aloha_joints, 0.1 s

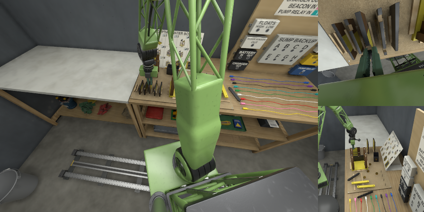R joints -10 20 132 0 28 33, 587 96 73, 0 0 -100, -38 -93 0, 8. Torso joints 546. Camera 12 177 599, 57 -15 -81, -25 -97 0
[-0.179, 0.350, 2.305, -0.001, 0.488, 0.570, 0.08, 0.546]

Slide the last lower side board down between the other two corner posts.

[-0.179, 0.305, 2.271, -0.001, 0.568, 0.570, 0.00, 0.546]
